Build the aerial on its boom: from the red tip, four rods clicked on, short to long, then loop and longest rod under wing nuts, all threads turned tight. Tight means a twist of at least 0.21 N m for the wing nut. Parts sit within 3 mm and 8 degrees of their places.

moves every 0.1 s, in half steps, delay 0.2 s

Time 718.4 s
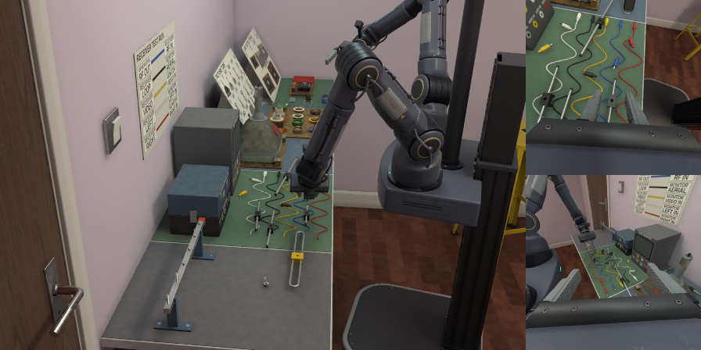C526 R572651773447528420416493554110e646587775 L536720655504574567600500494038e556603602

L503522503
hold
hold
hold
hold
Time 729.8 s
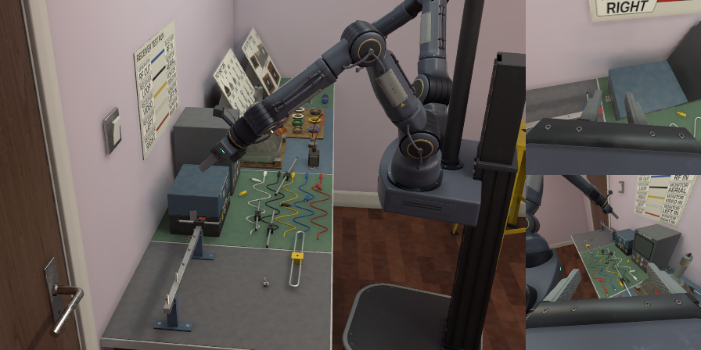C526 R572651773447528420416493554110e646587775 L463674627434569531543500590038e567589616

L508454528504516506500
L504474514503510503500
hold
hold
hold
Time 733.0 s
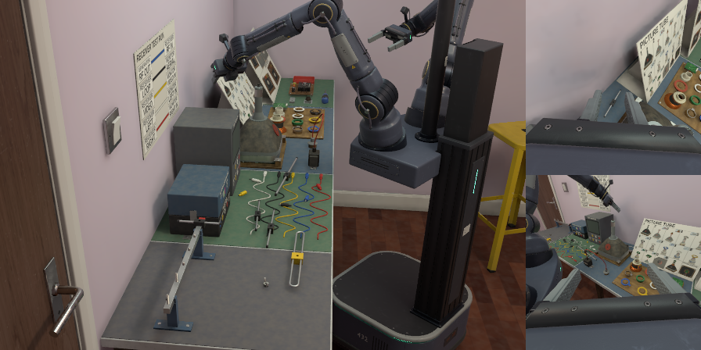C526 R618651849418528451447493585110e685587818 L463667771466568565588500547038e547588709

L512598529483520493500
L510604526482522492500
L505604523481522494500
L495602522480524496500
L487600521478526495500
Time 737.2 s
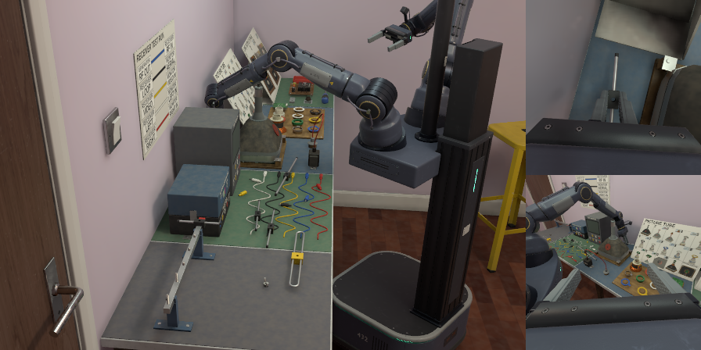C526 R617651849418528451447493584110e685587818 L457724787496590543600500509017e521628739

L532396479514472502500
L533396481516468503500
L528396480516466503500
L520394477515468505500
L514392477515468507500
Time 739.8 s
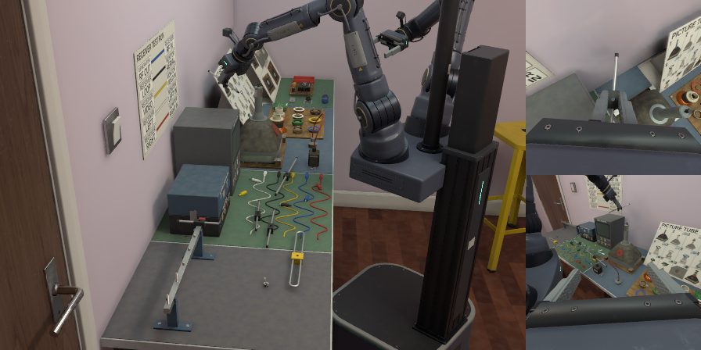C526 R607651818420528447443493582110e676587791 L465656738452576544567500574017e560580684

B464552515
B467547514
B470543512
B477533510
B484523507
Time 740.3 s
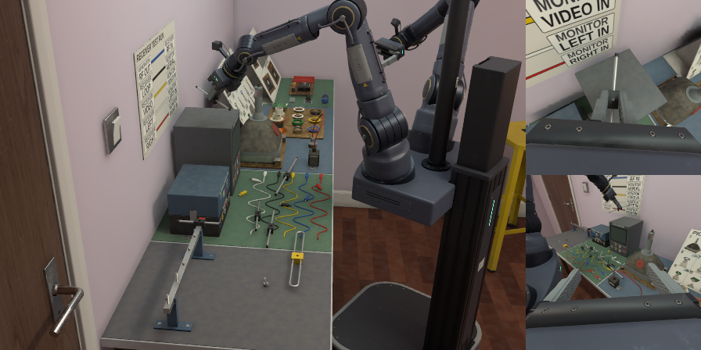C526 R598651788423528443439493579110e670587767 L461656701450576542564500577017e558580655

B492513504
B496507502
B494511503
B489522505
B483534508
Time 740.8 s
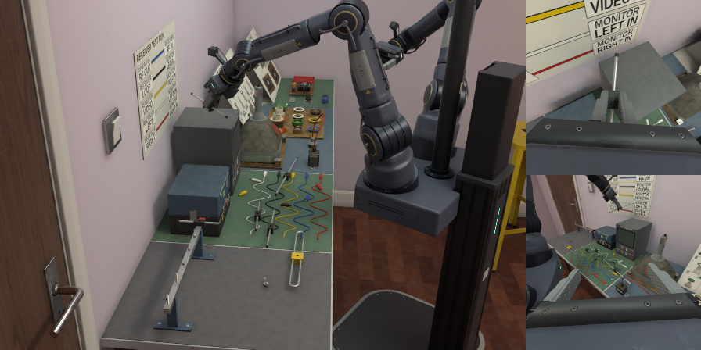C526 R595651776424528441437493578110e666587753 L459657687449576541562500578017e557580639

B478543511
B473551513
B470556514
B469558514
B469560515
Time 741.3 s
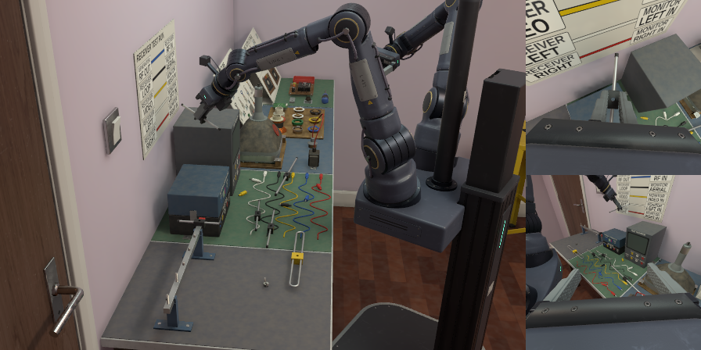C526 R586650749426528438434493575110e658587729 L454656654447576539559500581017e554580610

B470559515
B472555514
B475548512
B479540510
B484530507
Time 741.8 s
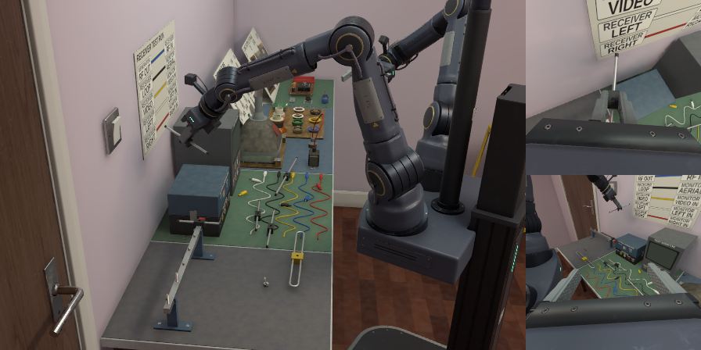C526 R576650714430528435431493572110e649587699 L449656613446576536555499583017e551580575

B490519505
B496508502
hold
hold
hold
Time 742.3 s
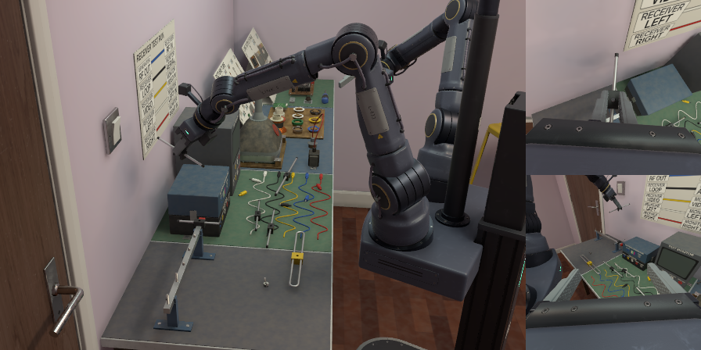C526 R574651704431528434430493571110e647587689 L448656601445576535554500584017e550580564

hold
L501514496499494497500
L503536497497488495500
L506566494496480492500
L513590485495474490500
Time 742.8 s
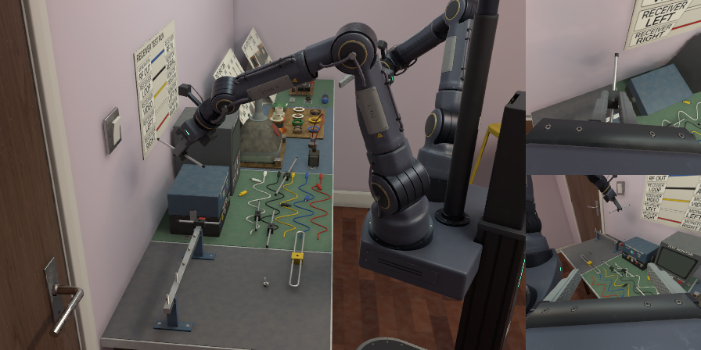C526 R574651704431528434430493571110e647587689 L448660601445577533551500586017e550581566

L516606478494470487500
L515612473492468485500
L518616470494468481500
L521612473494470479500e460548579
L524606476496474480500e462554580
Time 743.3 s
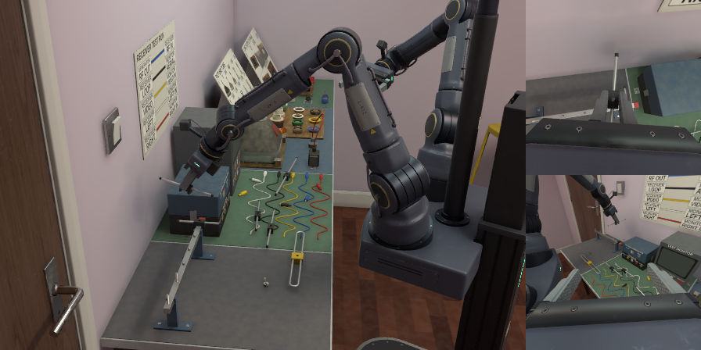C526 R574651704431528434430493571110e647587689 L451684597448584516529500596017e544585579

L520598483495480482500
L512574489497486489500
L504550495
L501524496501498498500
hold
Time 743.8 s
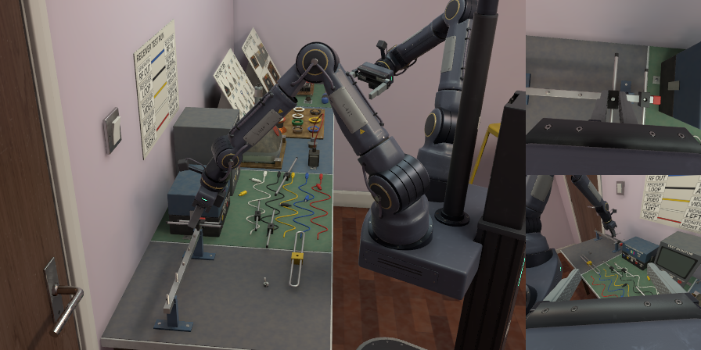C526 R574651704431528434430493571110e647587689 L455709593459591504511500599017e533598595

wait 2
L500500500
L500504500
L500508500
L500510500
L500510500
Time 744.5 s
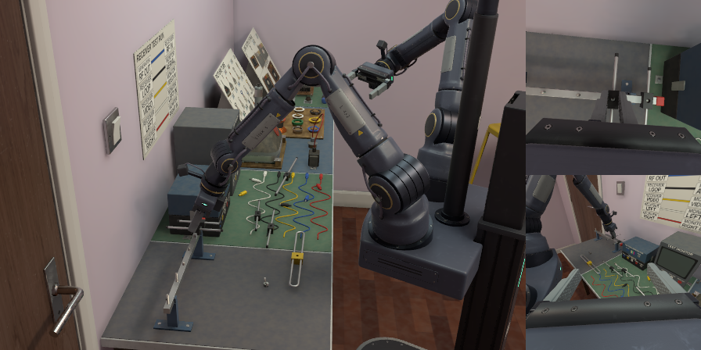C526 R574651704431528434430493571110e647587689 L455711593459591504511500599017e532600596

L501510498
L501510496
L501510496
L501508498
L502508501
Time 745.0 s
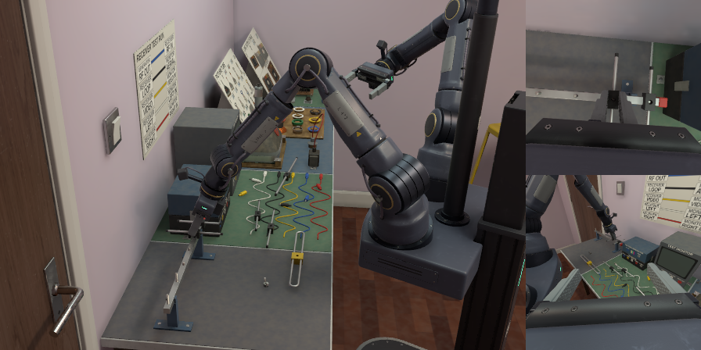C526 R574651704431528434430493571110e647587689 L455714593459591504511500599017e530601595

L503510499
L503512499
L503518499
L503522499
L499500497500500500500
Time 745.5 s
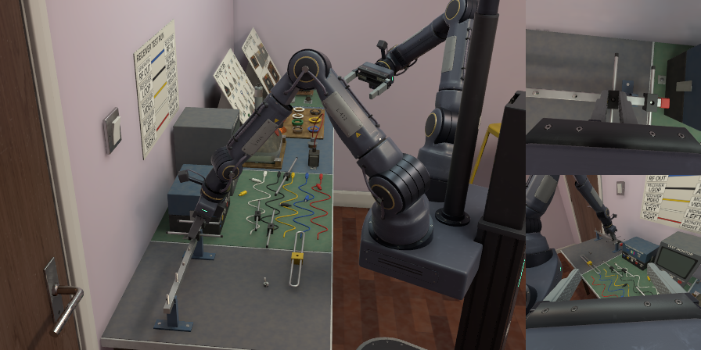C526 R574651704431528434430493571110e647587689 L455714593459591504511500599017e529601595

L501500498
hold
hold
hold
hold
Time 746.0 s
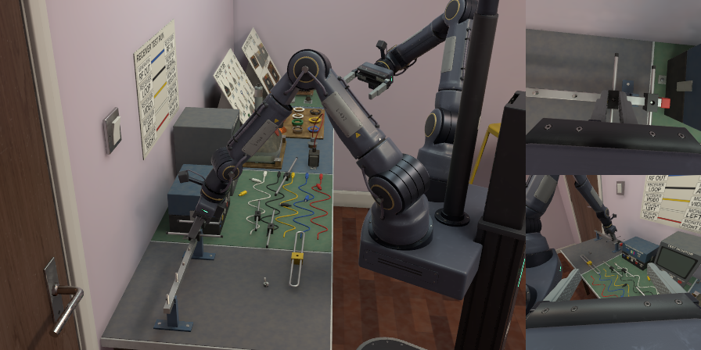C526 R574651704431528434430493571110e647587689 L455715593459591504511500599017e530601595

L501496498501502498500
L501492498
hold
hold
L503498499500500500500
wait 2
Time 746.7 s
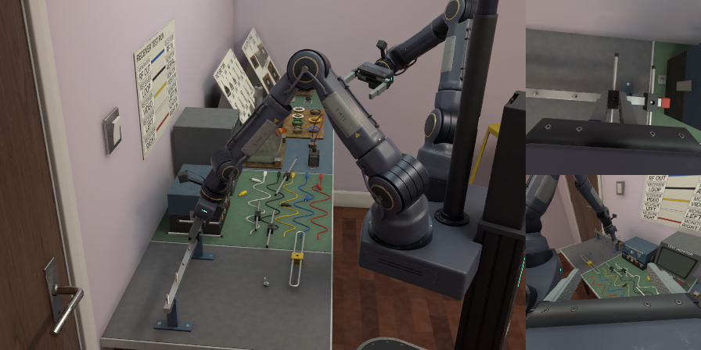C526 R574650704431528434430493571110e647587689 L455715593459591504511500599017e530601595

hold
hold
L501498498
hold
hold
L501498498500500500513
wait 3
L503500499
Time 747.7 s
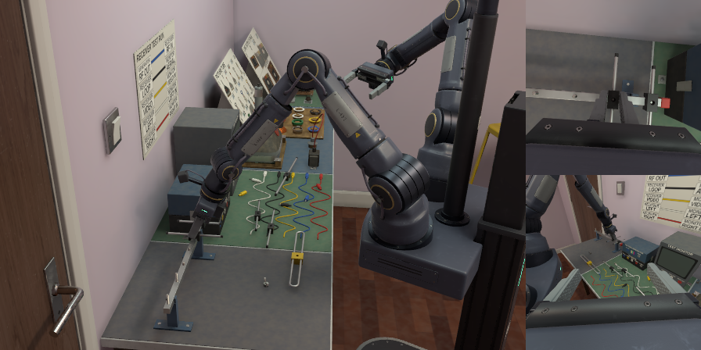C526 R574651704431528434430493571110e647587689 L455715593459591504511500599027e530601595

L504488499500502500500
L508470501500506500500
L515452505501514503500
L525446512503524505500
L530454518502532507500
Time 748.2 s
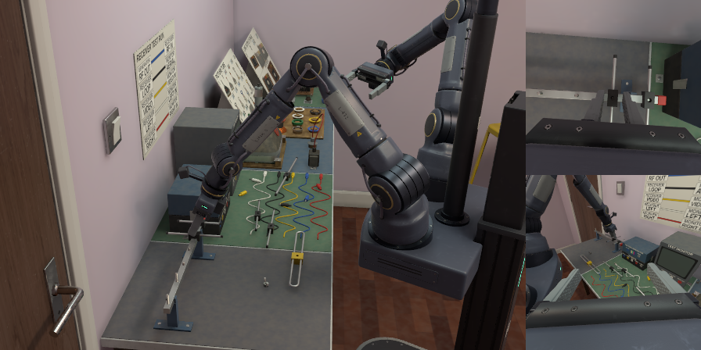C526 R574651704431528434430493571110e647587689 L456709593459591507515500599030e533597593

L532470525501536509500
L533484529503538509500
L533492534504538508500
L533500536506538508500
L535504541506540508503
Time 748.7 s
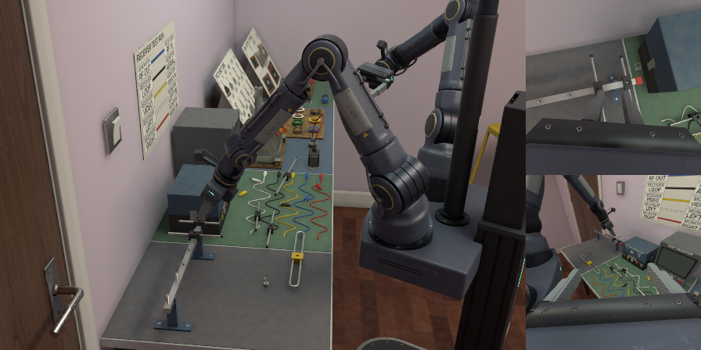C526 R574651704431528434430493571110e647587689 L464702600457587522545500589030e537589576

L537506541506538508500
L538506546506538506500
L540508553508538507500
L543510556508538507500
L547512563509538505500
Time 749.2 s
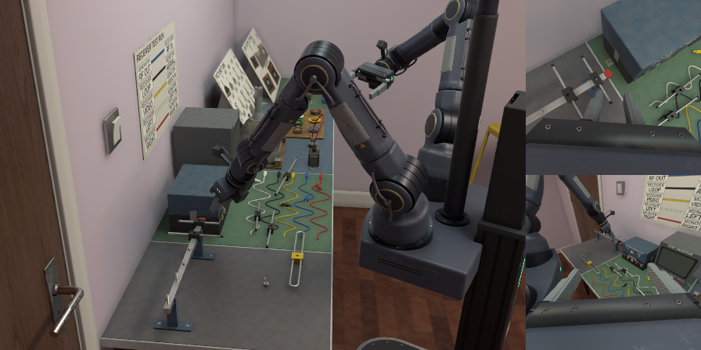C526 R574651704431528434430493571110e647587689 L473704612461583540572500569033e531591559

L547512568509538505504
L548514572509538505500
L546516572510538503500
L546520574510540503500
L542522570508538502500
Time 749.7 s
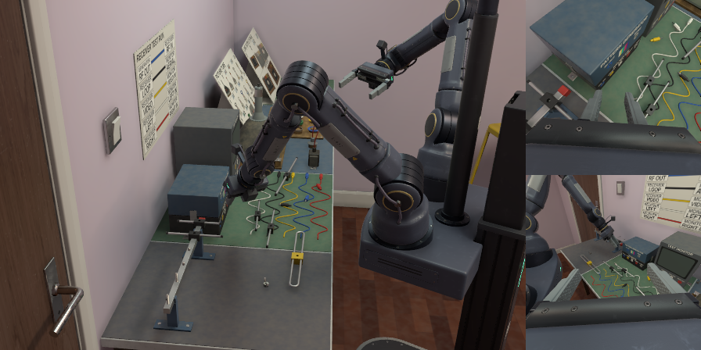C526 R574651704431528434430493571110e647587689 L485708630474578557591500541037e521601552

L541526568508538502500
L538530565510538501500
L533542559510536501500
L529552554508534501500
L523552541506526500500
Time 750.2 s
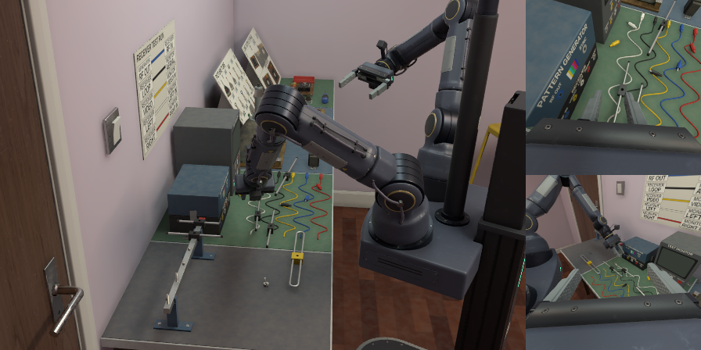C526 R574651704431528434430493571110e647587689 L495716647494573568600500508037e509616555

L513542525504516499500
L505526510502508501500
hold
L501502498
hold
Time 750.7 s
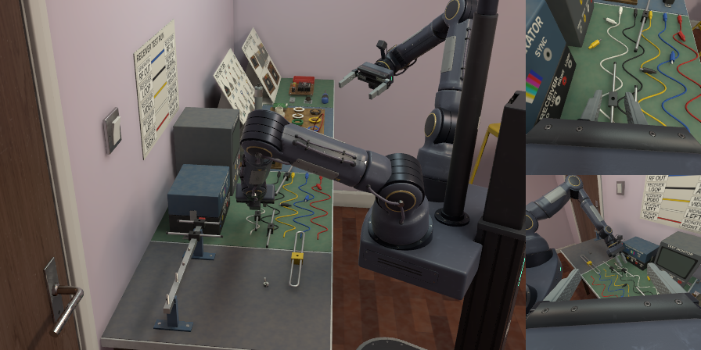C526 R574651704431528434430493571110e647587689 L498725654504571570600500494037e503627558

hold
hold
L503512505
L503528511503498499493
L503538516
L502534513
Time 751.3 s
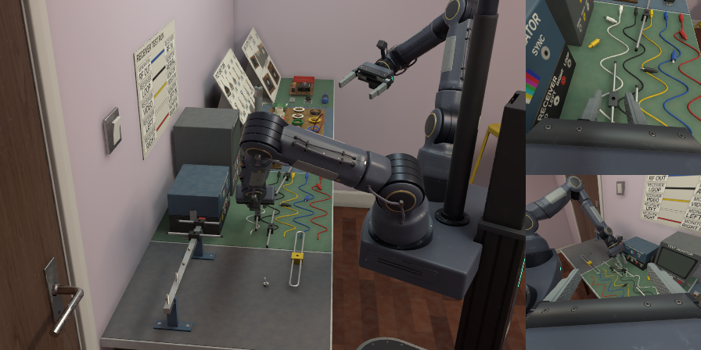C526 R574651704431528434430493571110e647587689 L498728655504571570600500495037e502631559

L502526507
L501516503
L501508498
hold
hold
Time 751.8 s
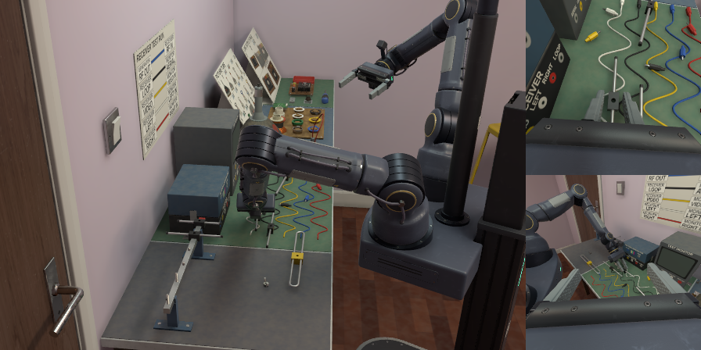C526 R574651704431528434430493571110e647587689 L498734657504570571600500495030e500637560

hold
L500500500500500500470
hold
hold
hold
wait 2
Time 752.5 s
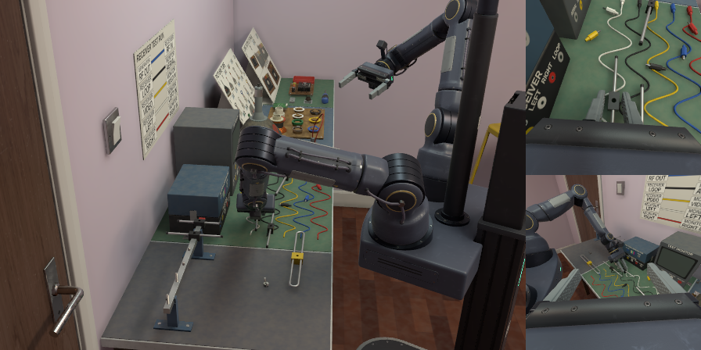C526 R574651704431528434430493571110e647587689 L498735657504570571600500495017e500638561

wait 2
L502482494500498500500
L501460492500494500500
L497430484500488500500
L495410475500482500500
L492400460502476501500
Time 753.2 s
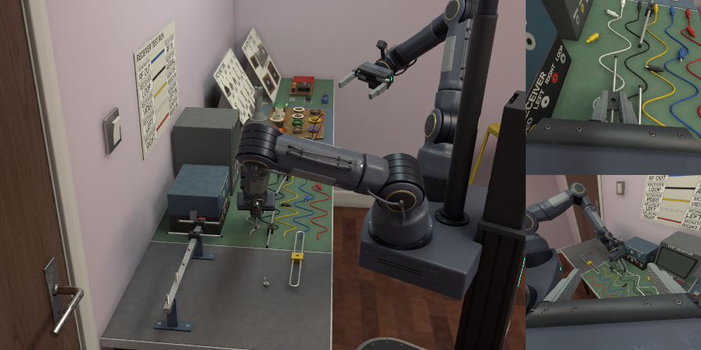C526 R574651704431528434430493571110e647587689 L498730656502571571600499498017e502630559

L488400448502468501500
L481412435502464501500
L478428432502462501500
L472440426502460501500e553444446
L468452422502460501500e553452452
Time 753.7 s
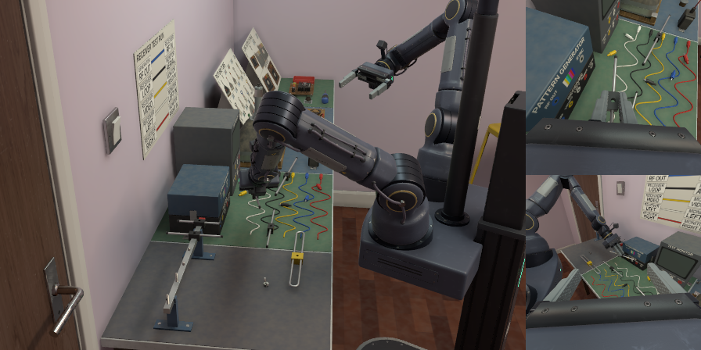C526 R574651704431528434430493571110e647587689 L495708646485570570598500520017e512612549

L462460416502460501500e551460453
L457470412502460501500e547468458
L451478411502460501500
L449486410499460502500
L447490411499460502500
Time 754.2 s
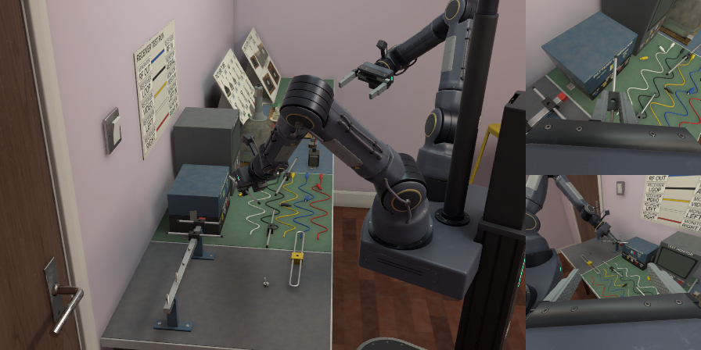C526 R574650704431528434430493571110e647587689 L486696625461569562585500553017e525601536

L445494409498458499500
L447500411499460497500
L448504414498460499500
L452508419498460499500
L454512422498458499500
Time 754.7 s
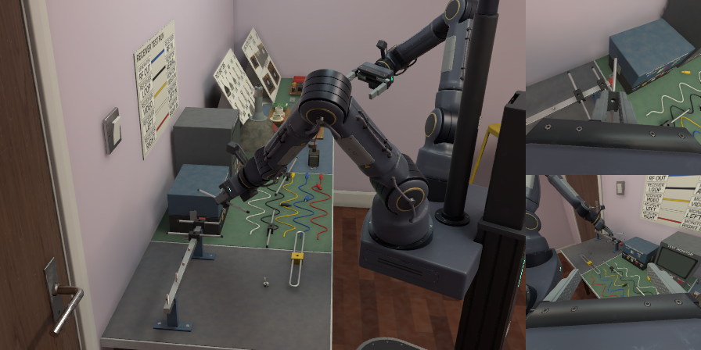C526 R574651704431528434430493571110e647587689 L471694601441569542558500582017e533596530

L456518429498460499500
L457526431499460497500
L456540440499462497500
L459550451500466500500
L471552467500476500500
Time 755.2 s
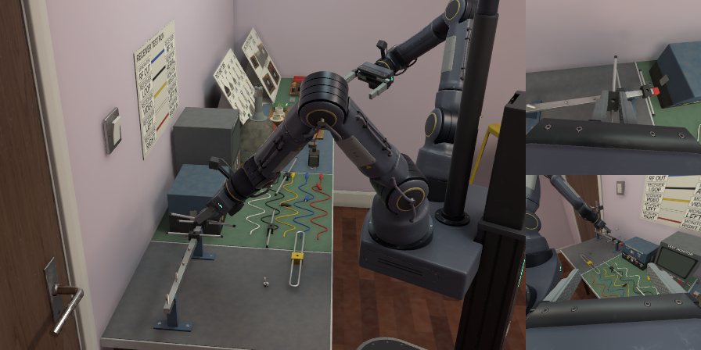C526 R574651704431528434430493571110e647587689 L459699582431571518525500597017e529600531

L482542484500486500500
L493520496
hold
L503498499
hold
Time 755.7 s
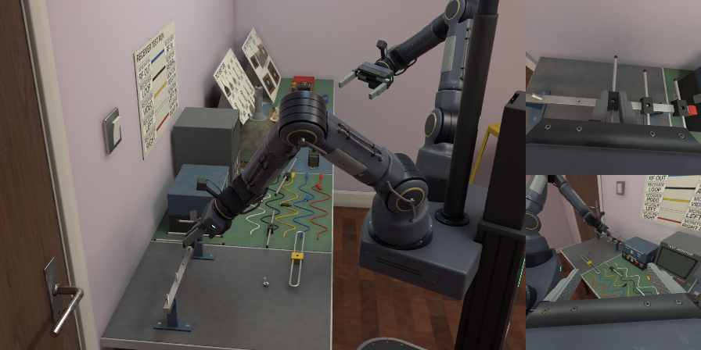C526 R574651704431528434430493571110e647587689 L453709576430571507511500599017e522608530

hold
L502502501
L501506503
L502510501
L502510501
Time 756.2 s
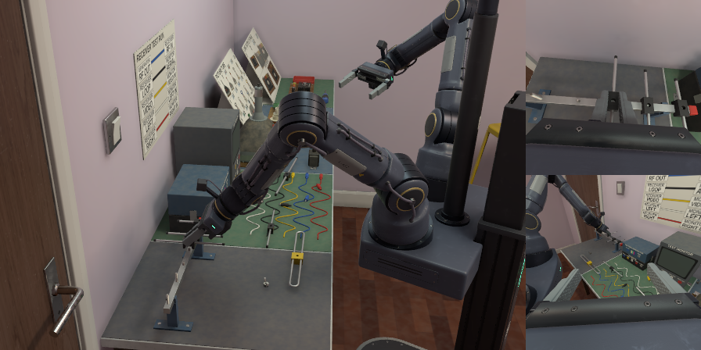C526 R574651704431528434430493571110e647587689 L453710576430571507511500599017e521608530

L503510499
L500510500
L501512498
L503512499
L503512499500500500500
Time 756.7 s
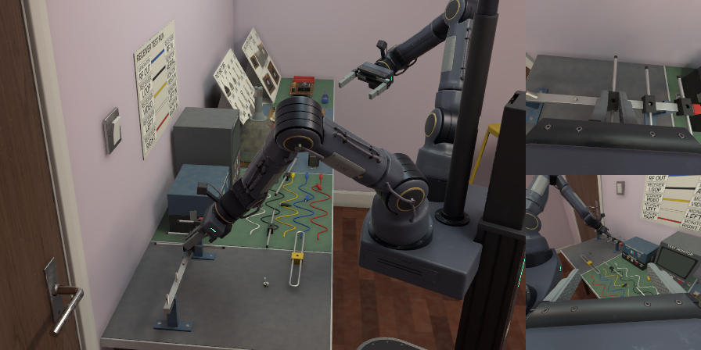C526 R574651704431528434430493571110e647587689 L453712577430571508511500599017e520610530

L503510499
L503516499
L503520499
L503524499
L501500498500500500500
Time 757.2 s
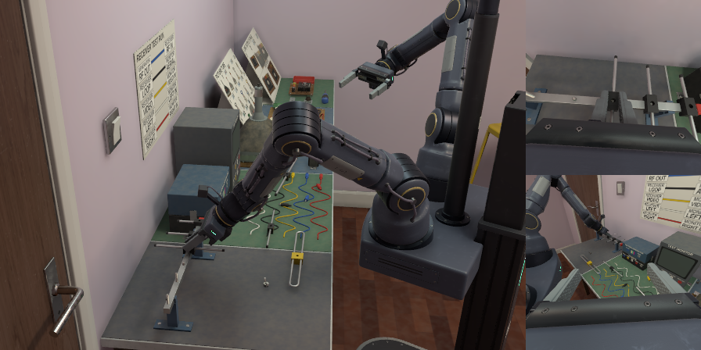C526 R574651704431528434430493571110e647587689 L453714577429570507511500599017e518613529

L503500499501500498500
hold
hold
hold
hold
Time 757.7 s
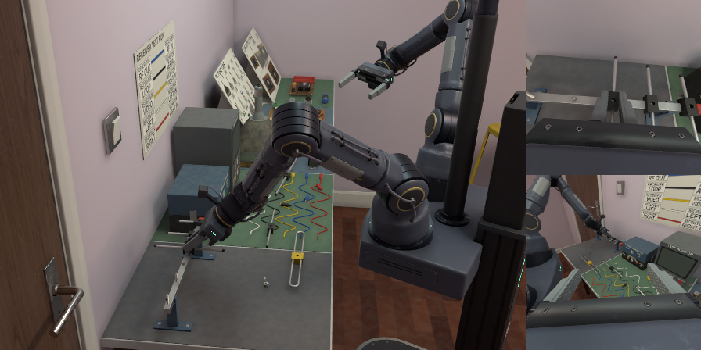C526 R574651704431528434430493571110e647587689 L453714577429570508511500599017e519613529

L503496499
L503492499
hold
L503492499501500498500
hold
hold
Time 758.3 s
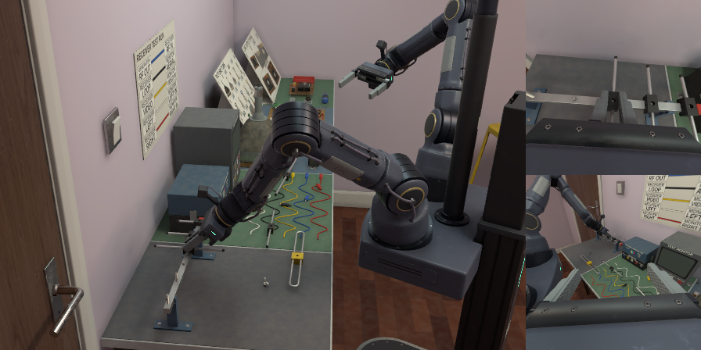C526 R574650704431528434430493571110e647587689 L453714577429570508511500599017e519612529

L503498499500500500500
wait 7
L503498499500500500513
hold
hold
hold
hold
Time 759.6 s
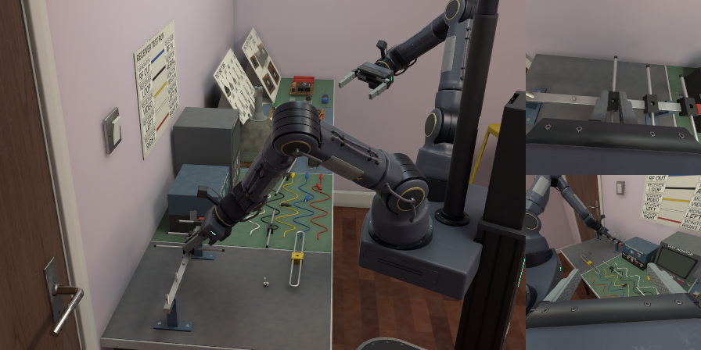C526 R574651704431528434430493571110e647587689 L453714577429570508511500599017e519612529

hold
hold
L502488501500502500500
L506470502501504498500
L514452509501512498500
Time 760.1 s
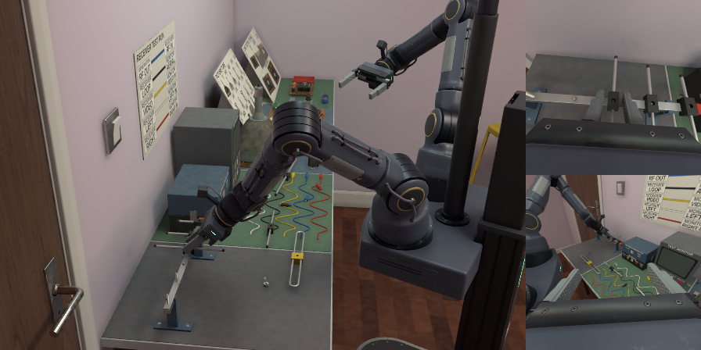C526 R574651704431528434430493571110e647587689 L453713577429570508511500599030e519612529

L525442521499524497500
L534452532499532497500
L541468541499536497500
L546488546499538496500
L547498551499540496500
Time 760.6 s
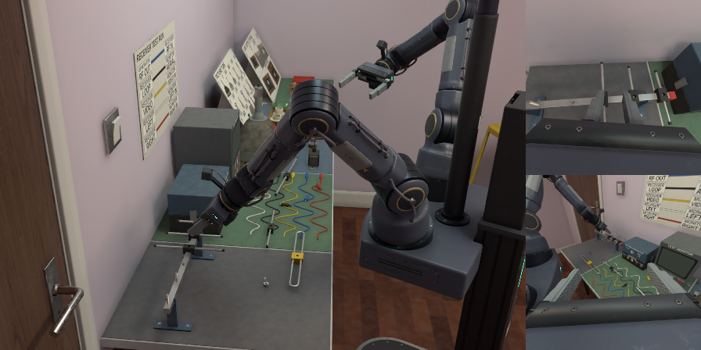C526 R574651704431528434430493571110e647587689 L459702583434572522531500595030e529600530

L548504553499538497500
L550506554499538497503
L551508556499540497500
L551510556499540497505
L549510556501538498500
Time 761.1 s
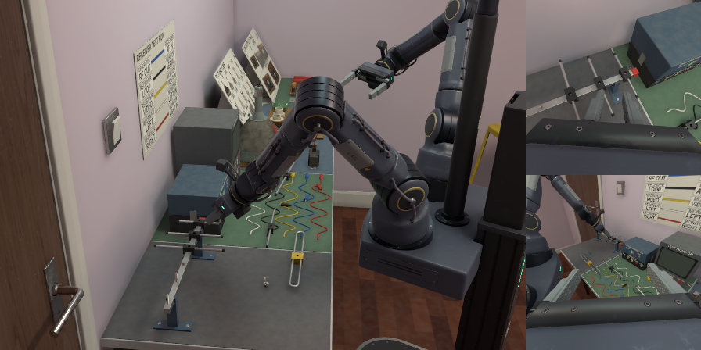C526 R574651704431528434430493571110e647587689 L470703595445574540559500581031e530600529

L550510558500540500500
L552510559500540500500
L554512560500538500503
L554514560502538501500
L553516557502538501500
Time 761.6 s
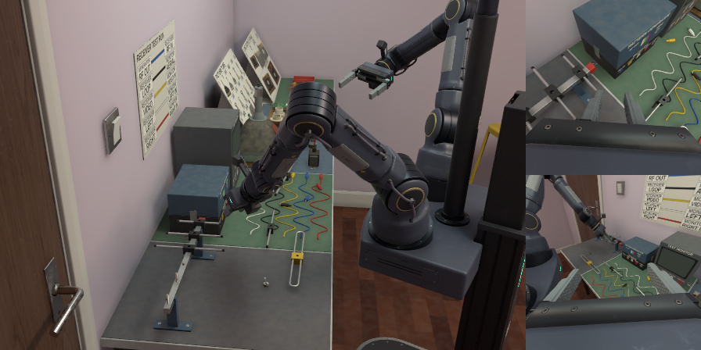C526 R574651704431528434430493571110e647587689 L484706612465575556585500553038e525604531

L554518555502538501500
L554520553504538501500
L559524553504540499500
L556530548504538499500
L553540544504538499500
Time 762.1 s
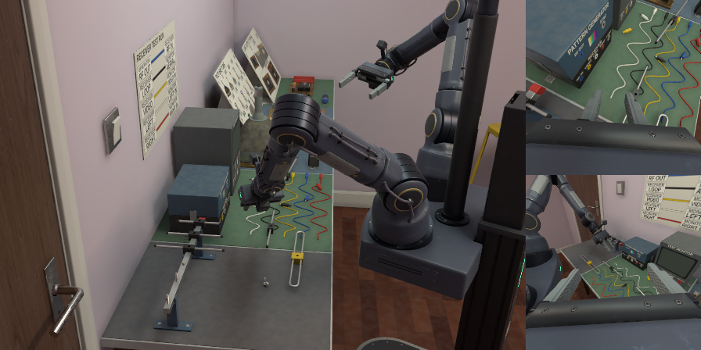C526 R574651704431528434430493571110e647587689 L498712626485573567598500521038e517612534

L546552540504534499500
L533552529504526501500
L522544518502518501500
L509528505500510500500
hold
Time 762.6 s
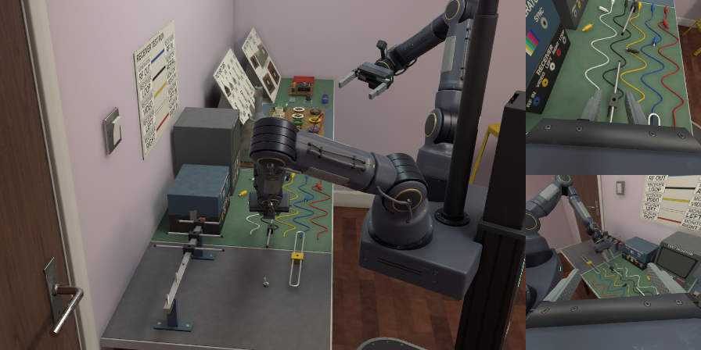C526 R574651704431528434430493571110e647587689 L507723635503571570600500496038e508624539

hold
L503498499
hold
L501508504502502501500
L501522509502504501492
